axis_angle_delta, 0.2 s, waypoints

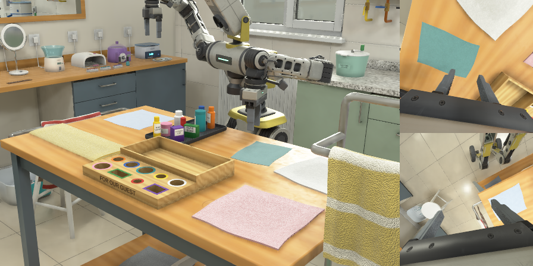R 271 -352 318, 0 0 -100, 0 100 0, 110. L 355 526 121, 0 0 -100, 83 56 0, 52. Base. Camera 1258 1648 553, -50 -81 -31, -85 53 1

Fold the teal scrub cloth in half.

right position: 0.0 0.0 0.0
left position: -0.1 0.1 -3.3; rotation: 0.00 0.00 -1.00 7.0; gripper: 4.5
base: 0.0 0.0 0.0
